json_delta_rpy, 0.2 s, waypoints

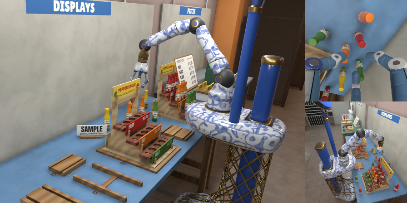R 582 15 235, 10 0 -100, 100 1 10, 42, tips 0 -29 147, 25 15 147, -25 14 147. Base. Camera -299 1527 715, 43 -84 -32, -87 -48 9

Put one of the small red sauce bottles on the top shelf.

{"arm": {"position": {"x": 23.6, "y": 15.2, "z": -64.0}, "rotation": {"roll": -0.1, "pitch": -2.3, "yaw": 0.3}, "grip": 0.31, "thumb": {"thumb_x": 0.0, "thumb_y": -0.9, "thumb_z": 0.0}, "index": {"index_x": 0.7, "index_y": 0.6, "index_z": 0.0}, "middle": {"middle_x": -0.7, "middle_y": 0.5, "middle_z": 0.0}}, "base": {"forward": -0.2, "left": 0.1, "turn_left": 0.0}}
